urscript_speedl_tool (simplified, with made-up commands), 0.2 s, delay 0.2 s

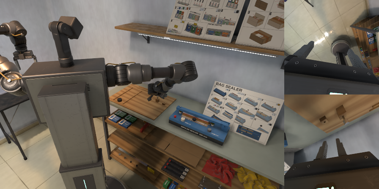R 170 752 1239, 48 61 64, -69 -20 70, 29. L -828 506 1222, 0 100 0, 98 0 19, 110. Base. Camera 864, 0 52 86, 100 1 0

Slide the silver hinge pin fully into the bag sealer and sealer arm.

right: speedl(in_tool([0.010, 0.060, 0.018, -0.44, -0.01, -0.45]), a=5)
right: rq_move(188)
left: speedl(in_tool([0.000, 0.000, 0.000, 0.00, 0.00, 0.00]), a=5)
left: rq_move(0)
set_base([0.000, 0.000, 0.00])
